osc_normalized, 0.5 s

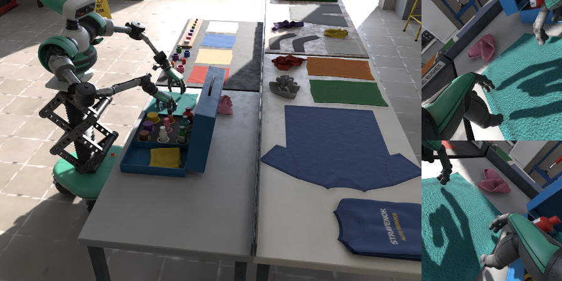R 566 -98 826, 1 6 -100, 98 18 2, 60, tips 15 9 124, 24 84 126, 6 84 125, -10 40 66, -21 39 59. L 573 116 827, 0 -5 -100, -98 22 -1, 60, tips 15 -9 124, 24 -84 126, 7 -84 125, -10 -40 66, -21 -39 59. Base. Camera 1128 -1975 2002, -13 80 -58, 99 16 0

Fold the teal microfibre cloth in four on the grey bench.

[0.002, -0.001, -0.068, 0.000, 0.000, 0.000, -0.26, 0.000, 0.000, 0.000, 0.000, 0.000, 0.000, 0.000, 0.000, 0.000, 0.000, 0.000, 0.000, 0.000, 0.000, 0.000, 0.000, 0.000, -0.074, 0.000, 0.000, 0.000, -0.25, 0.000, 0.000, 0.000, 0.000, 0.000, 0.000, 0.000, 0.000, 0.000, 0.000, 0.000, 0.000, 0.000, 0.000, 0.000, 0.000, 0.000, 0.000]
